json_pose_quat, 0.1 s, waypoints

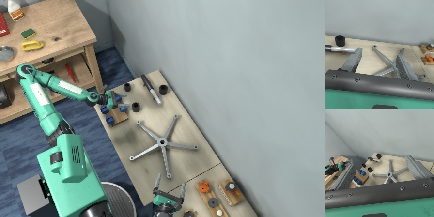R 429 -245 531, 66 71 -22, 64 -70 -32, 110. L 487 365 319, 88 -29 -37, -26 -96 14, 75. Base. Camera 182 -493 1781, 28 41 -87, 86 -51 4
{"right": {"position": [0.429, -0.245, 0.531], "rotation": [0.340, -0.759, -0.190, -0.522], "gripper": 0.110}, "left": {"position": [0.487, 0.365, 0.319], "rotation": [0.131, 0.823, -0.069, 0.548], "gripper": 0.075}, "base": [0.000, 0.000, 0.000]}

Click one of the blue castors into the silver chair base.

{"left": {"position": [0.474, 0.374, 0.294], "rotation": [0.117, 0.841, -0.061, 0.525]}}
